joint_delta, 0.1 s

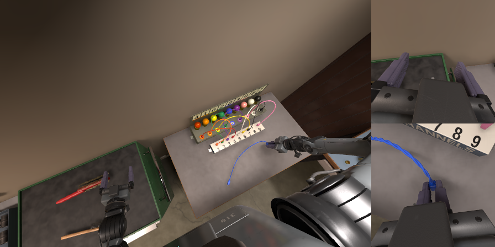R joints -20 80 -60 74 6 18 56, 147 -623 96, 28 16 -95, 53 -85 1, 13. L joints -50 6 6 137 -10 -20 -3, 351 246 350, 91 -12 -40, -21 -96 -18, 94. Torso joints 681. Base. Head -25 68. Camera 211 -24 989, 33 -16 -93, -42 -91 0

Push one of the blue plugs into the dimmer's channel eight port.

R488472526462560532567487 B500500500 E501500
